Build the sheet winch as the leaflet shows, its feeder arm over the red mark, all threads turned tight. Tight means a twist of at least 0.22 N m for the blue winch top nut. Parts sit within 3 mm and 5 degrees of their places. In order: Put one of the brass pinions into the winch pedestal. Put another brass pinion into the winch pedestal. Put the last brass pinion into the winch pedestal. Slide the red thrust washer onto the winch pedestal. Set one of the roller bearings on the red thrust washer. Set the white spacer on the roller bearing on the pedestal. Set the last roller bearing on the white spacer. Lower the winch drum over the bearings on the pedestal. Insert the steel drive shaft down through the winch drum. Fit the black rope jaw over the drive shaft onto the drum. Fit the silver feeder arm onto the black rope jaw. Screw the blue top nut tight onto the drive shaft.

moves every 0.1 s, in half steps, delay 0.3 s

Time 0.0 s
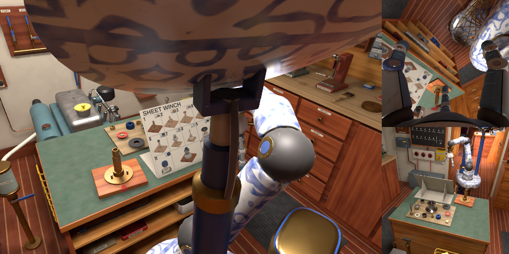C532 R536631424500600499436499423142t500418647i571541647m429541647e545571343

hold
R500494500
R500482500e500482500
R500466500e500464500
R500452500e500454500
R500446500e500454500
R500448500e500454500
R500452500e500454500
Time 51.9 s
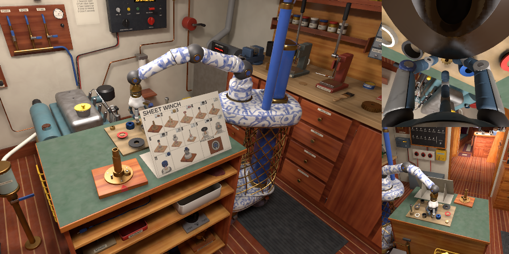C532 R433685568500599511416506446034t500475647i522512646m478512646e510596587

hold
hold
Rt500503500i498499500m502499500
Rt500509500i494496500m507496500
Rt500512500i491495500m510494500
Rt500503500i495497501m505497500
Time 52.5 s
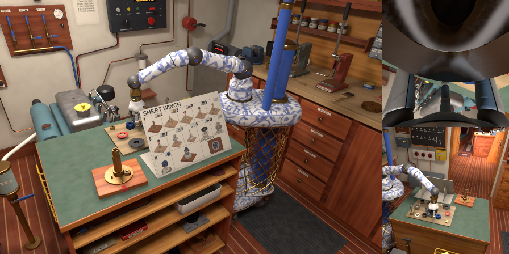C532 R433691568500599511416506446034t500475647i521512646m478512646e509598587

Rt500502498i496498498m504498498
Rt500507495i491495494m509495494
Rt500511494i488493492m512493492
Rt500510495
Rt500509496m511494494
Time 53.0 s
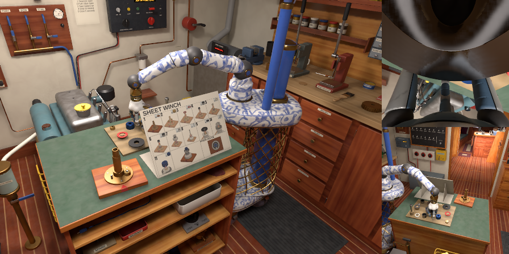C532 R433691568500599510416506446023t500481647i517510647m483509647e509598587

hold
hold
R507492505
R508480507498500501500
R508462516
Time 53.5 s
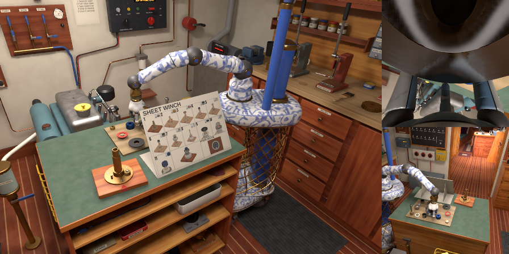C532 R433691568500599511416506446021t500482646i517509645m484509646e509598587

R507444526498500501500
R509428540497500499500e504492500
R512416550496500500500
R514408558496500500500
R511406562496500500500
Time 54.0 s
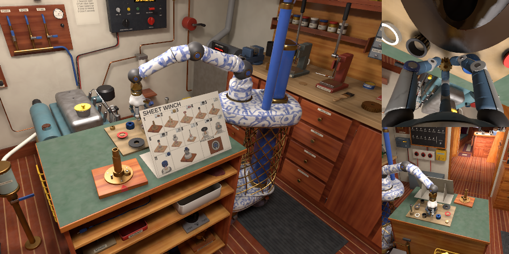C532 R433682571499600510416505446021t500482646i517509645m484509646e510593589

R511406564
R512408563497500499500
R514406562496500497500
R513408565495500498500
R513408565
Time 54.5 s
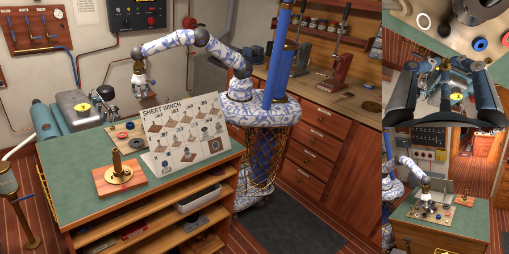C532 R435658585499600506416502446021t500482646i517509645m484509646e517577597

R513410565496500500500
R513418561
R512430554497500499500
R511442544497500499500
R509454536
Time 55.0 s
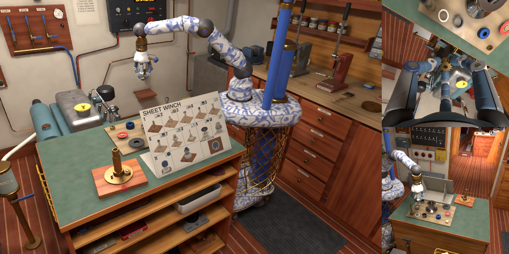C532 R438634600499600502416500446021t500482646i517509645m484509646e522568607

R507470528
R506484517
R505494509
hold
hold
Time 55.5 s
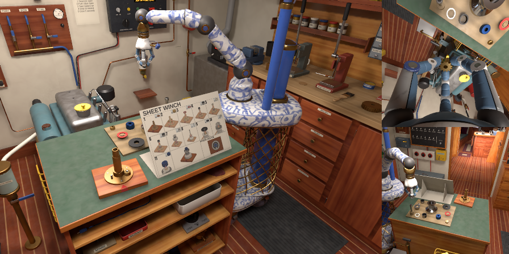C532 R439621609499600500416499445021t500482646i517509645m484509646e524566613

hold
Rm510493495
hold
hold
R506504504
hold
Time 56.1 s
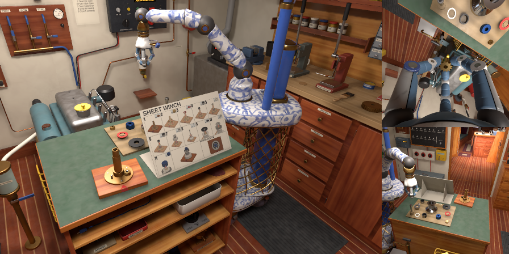C532 R439621610500600500416500445021t500482646i517509645m484509646e523566613

hold
hold
B499501500
B497502499
B493505498
B490509497
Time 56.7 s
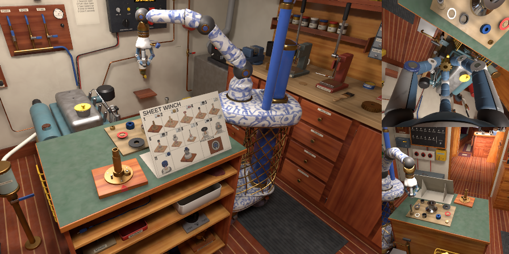C532 R439621609500600500416500445021t500482646i517509645m484509646e524566613

B486512496
B483514495
B479517494
B477519493
B474522492
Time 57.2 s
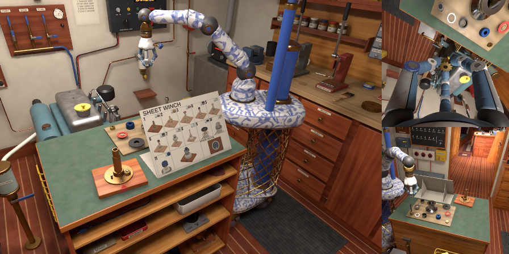C532 R444621607500600500416500446021t500482646i517509645m484509646e528566610

B471524491
B468526490
B466528489
B465530489
B463531489
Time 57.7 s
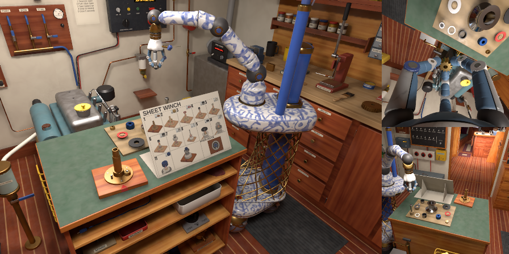C532 R458621602500600500414500449021t500482646i517509645m484509646e540566603

B461532489
B461532488
B461533488
B460534488
B458533489
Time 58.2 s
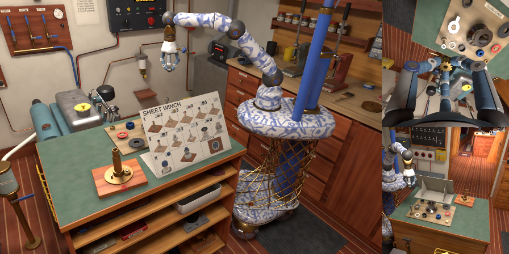C532 R477621592500600500412500452021t500482646i517509645m484509646e559566590

B456531490
R501504494500500500500 B456530491
R495506486 B458531489
B463531488
B467531488
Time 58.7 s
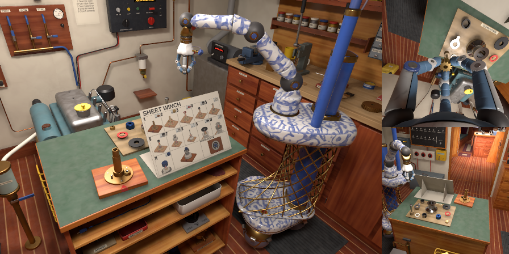C532 R499620584499600500410499456021t500482646i517509645m484509646e578567575

B470528489
B471527489
R501500502 B474524490
B476523492
B478520493
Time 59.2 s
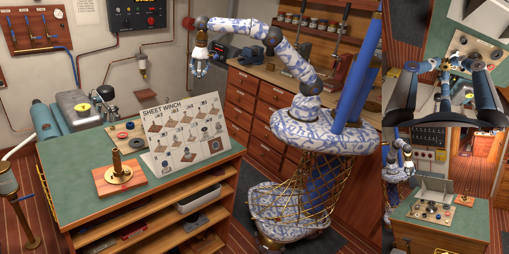C532 R516621571500600500409500460021t500482646i517509645m484509646e595569560

B480517494
B483513495
B487511496
B490508497
B494505498
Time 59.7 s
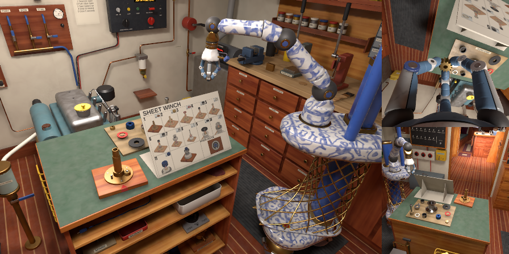C532 R527621564500600500407500462021t500482646i517509645m484509646e606569550

B497502499
B500503497
B501508493
Ri489492494m511494495 B501515488
B501521482
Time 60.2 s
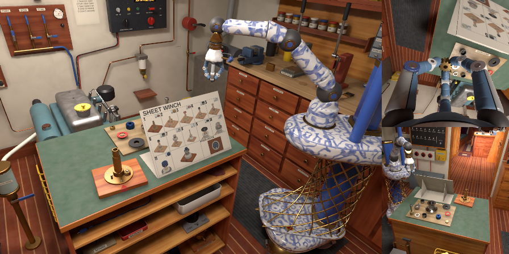C532 R531621562500600500407500463021t500482646i517509645m484509646e610569547

B502526477
B503532473
B504537469
B504542464
B504545460
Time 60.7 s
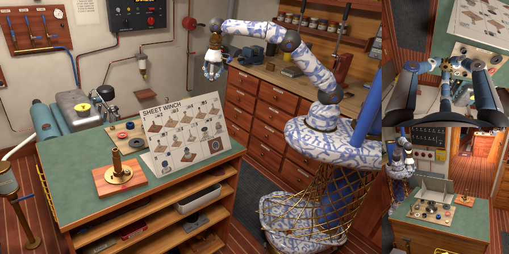C532 R530621561500600500405500469021t500482646i517509645m484509646e609569543

B504548456
B506552455
B507556453
R507502503 B507557451
B506558450
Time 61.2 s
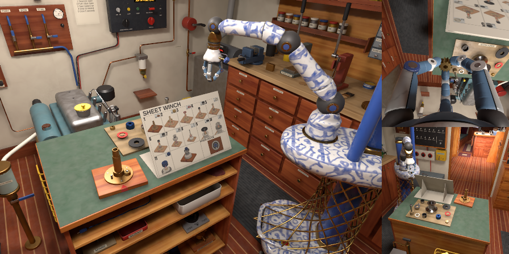C532 R528621561500600500402500482021t500482646i517509645m484510646e608566533

B506559450
Ri488494494m510493495 B507559449
B508558449
B507558450
B506555453
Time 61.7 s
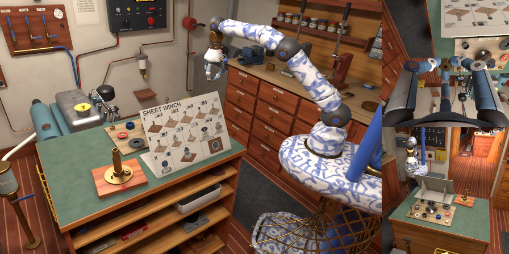C532 R529619557498600501400498498021t500482646i517509645m484510646e596570520

B505553454
B505550456
B504547460
R494500506 B504542464
B504537467
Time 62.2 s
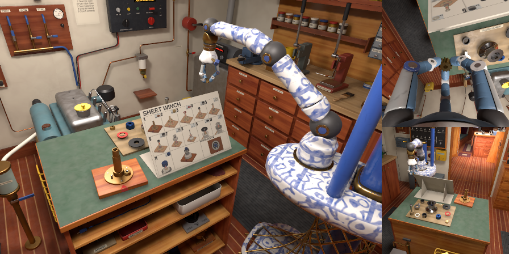C532 R524621559500600500401500516021t500482646i517509645m484509646e583572510

B504530471
B502527476
B501523482
R502504509 B501516487
B501509493
